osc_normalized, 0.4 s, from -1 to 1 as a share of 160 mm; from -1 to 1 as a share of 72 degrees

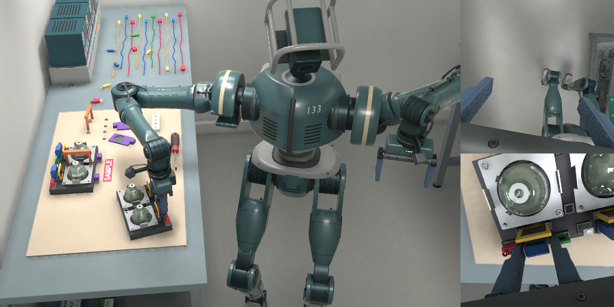R 329 -355 71, 0 0 -100, -84 -54 0, 34. L 365 316 323, 0 0 -100, 0 -100 0, 110. Base. Camera 1626 165 1339, -77 -18 -61, -22 97 -1

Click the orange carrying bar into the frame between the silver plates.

[-0.041, -0.062, 0.225, 0.000, 0.000, -0.028, 0.39, 0.000, 0.000, 0.000, 0.000, 0.000, 0.000, -1.00, 0.000, 0.000, 0.000]
